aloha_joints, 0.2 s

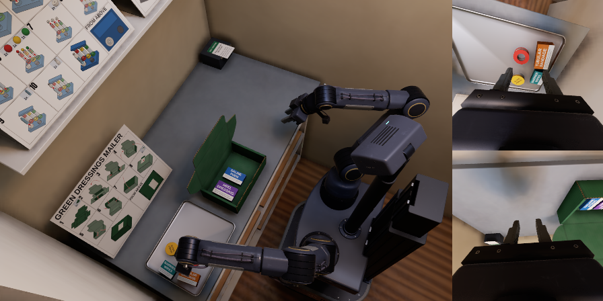R joints -27 -23 0 111 -33 68 26, 352 -235 154, 58 1 -81, 0 100 1, 34. L joints 14 11 -1 72 -17 80 -13, 468 419 103, 20 1 -98, -6 100 0, 63. Torso joints 254. Base. Camera 131 558 1364, 28 -40 -87, -91 -41 -9
[0.241, 0.192, -0.014, 1.252, -0.289, 1.403, -0.223, 0.57, -0.471, -0.400, -0.008, 1.936, -0.575, 1.189, 0.460, 0.31, 0.254, 0.000, 0.000, 0.000]

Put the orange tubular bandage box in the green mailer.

[0.318, 0.212, -0.051, 1.214, -0.249, 1.386, -0.308, 0.57, -0.471, -0.399, -0.008, 1.936, -0.575, 1.189, 0.460, 0.31, 0.254, 0.000, 0.000, 0.000]
